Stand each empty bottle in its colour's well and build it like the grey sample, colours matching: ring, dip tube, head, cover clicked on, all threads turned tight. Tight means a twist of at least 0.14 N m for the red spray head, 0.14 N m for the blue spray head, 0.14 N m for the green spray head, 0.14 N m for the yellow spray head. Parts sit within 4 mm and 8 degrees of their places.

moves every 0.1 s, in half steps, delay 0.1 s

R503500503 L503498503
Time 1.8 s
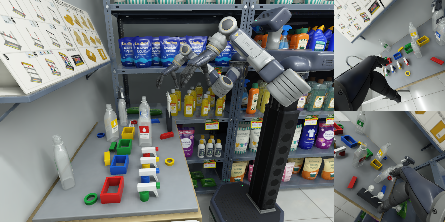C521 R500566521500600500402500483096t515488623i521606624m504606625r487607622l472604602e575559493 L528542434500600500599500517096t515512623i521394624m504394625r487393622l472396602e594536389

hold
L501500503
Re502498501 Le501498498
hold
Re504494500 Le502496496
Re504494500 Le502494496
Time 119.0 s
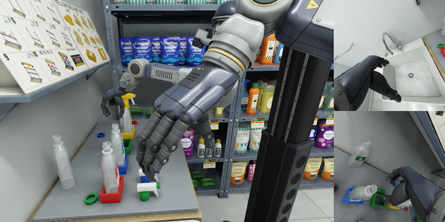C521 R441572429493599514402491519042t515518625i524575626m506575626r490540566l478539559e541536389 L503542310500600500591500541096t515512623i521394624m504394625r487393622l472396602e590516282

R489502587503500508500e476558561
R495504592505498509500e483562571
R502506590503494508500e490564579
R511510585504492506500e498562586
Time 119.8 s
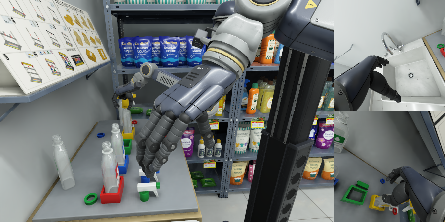C521 R444577464485597519402484507042t515518625i524575626m506575626r490540566l478539559e539562421 L503542311500600500591500541096t515512623i521394624m504394625r487393622l472396602e590516282

R562542533497478492500e555530576
R567544522495478491500e561524565
R571544511492480488500e563516556
R574542501490480487500e562508544
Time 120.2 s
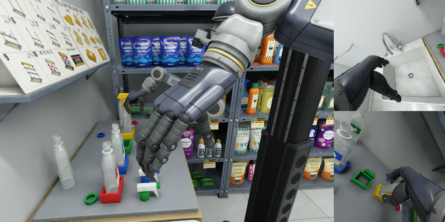C521 R457587470489598514401490491042t515518625i524575626m506575626r490540566l478539559e551569438 L503542311500600500591500541096t515512623i521394624m504394625r487393622l472396602e590516282

R573540492488482488500
R566534487488484488500
R558526488489486491500
R547520487490490493500
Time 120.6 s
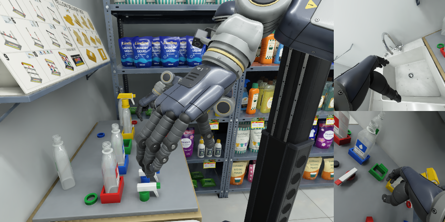C521 R472595468497600505402498478042t515518625i524575626m506575626r490540566l478539559e565570447 L503542311500600500591500541096t515512623i521394624m504394625r487393622l472396602e590516282

R535514489492492494500e524498504
R522508494e511500496
Re502500496
hold
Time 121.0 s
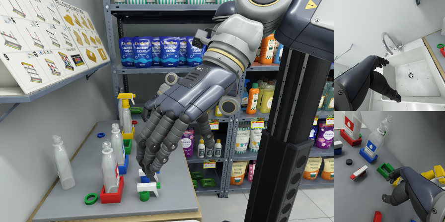C521 R479598466499600500403500474042t515518625i524575626m506575626r490540566l478539559e572569448 L503542311500600500591500541096t515512623i521394624m504394625r487393622l472396602e590516282

R502500501
hold
hold
B501494506
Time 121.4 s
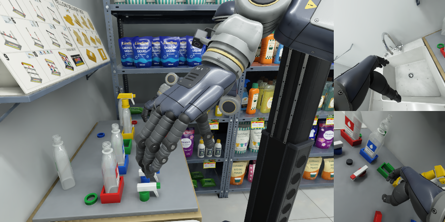C521 R479598465500600500403500474042t515518625i524575626m506575626r490540566l478539559e572569448 L503542311500600500591500541096t515512623i521394624m504394625r487393622l472396602e590516282

B504483520
R498500504498500499500 B508469536
B512458549
B515450557
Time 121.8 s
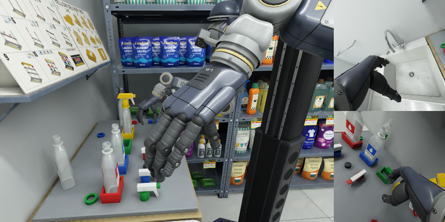C521 R470597462499600500406499467042t515518625i524575626m506575626r490540566l478539559e565569452 L506542310500600501588500548096t515512623i521394624m504394625r487393622l472396602e593516287

B516446561
B515447561
R505498498 B514452556
B512461547
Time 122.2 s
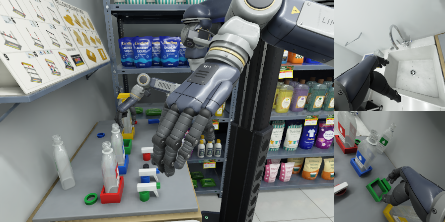C521 R444599457500600499413500450042t515518625i524575626m506575626r490540566l478539559e541570462 L507542314500600500577500563096t515512623i521394624m504394625r487393622l472396602e599516305

B508473533
B503487517
hold
hold
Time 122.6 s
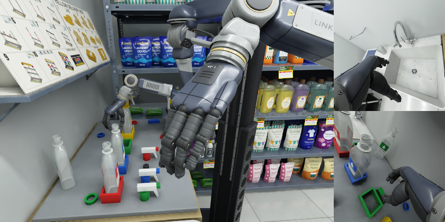C521 R434599451500600500418500443042t515518625i524575626m506575626r490540566l478539559e528569466 L508542314500600500572500570096t515512623i521394624m504394625r487393622l472396602e602517316

hold
hold
hold
hold
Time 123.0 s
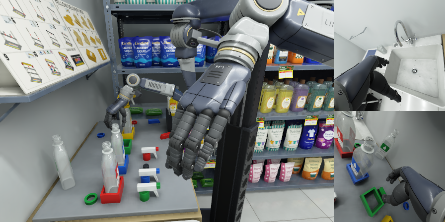C521 R436598451500600500418500443042t515518625i524575626m506575626r490540566l478539559e528569466 L510542313500600500572500569096t515512623i521394624m504394625r487393622l472396602e602516316

hold
hold
hold
R502498501
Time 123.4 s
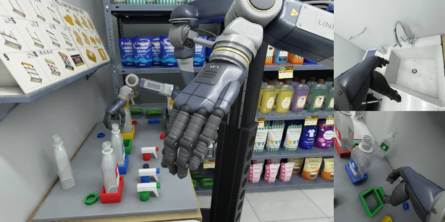C521 R435598451500600500418500443042t515518625i524575626m506575626r490540566l478539559e528569466 L509542313500600500572500569096t515512623i521394624m504394625r487393622l472396602e602516316

R493498506500508500500t500492500i500509500m500508500
R484498513500516500500t500490500i500510500m500509500
R475506518500522500500
R466516523500528500500
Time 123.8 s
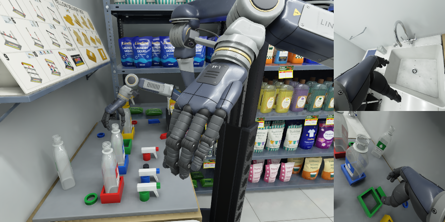C521 R432598452500600500414500450057t515511625i524583626m506583626r490540566l478539559e527570465 L509542313500600500572500569096t515512623i521394624m504394625r487393622l472396602e602516316

R463522525500534500500t500499500
R460524526499536502500
R460524528499536502500
R460522528500536500500
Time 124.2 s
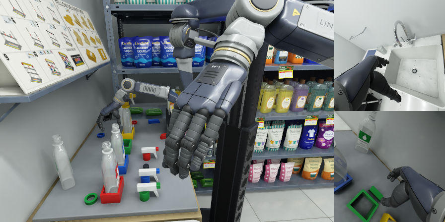C521 R424603458500600499404500473061t515509625i524585626m506584626r490540566l478539559e524570463 L509542313500600500572500569096t515512623i521394624m504394625r487393622l472396602e602516316

R459522530502536501500
R459522530502536501500
R461522531500536500500
R460520533499536502500
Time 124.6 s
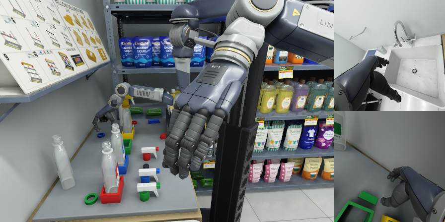C521 R414608464500600500400500500061t515509625i524585626m506584626r490540566l478539559e517570459 L509542313500600500572500569096t515512623i521394624m504394625r487393622l472396602e602516316

R461520535501536503500
R463520536502536501500
R464520537500536500500
R466518540500536500500
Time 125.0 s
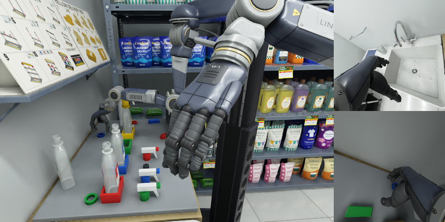C521 R406613471500600500404500527061t515509625i524585626m506584626r490540566l478539559e509569454 L509542313500600500572500569096t515512623i521394624m504394625r487393622l472396602e602516316

R467518542502536501500
R469518541502534501500
R474520545500534500500
R478520547500536500500
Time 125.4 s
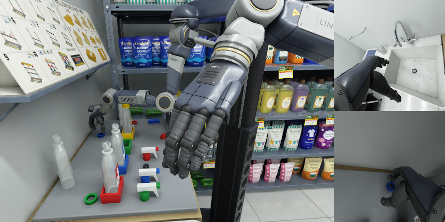C521 R398618480500600500415500552061t515509625i524585626m506584626r490540566l478539559e498567449 L509542313500600500572500569096t515512623i521394624m504394625r487393622l472396602e602516316

R484520548502536501500
R488520547502534501500
R494518543502532501500
R499518537500528500500
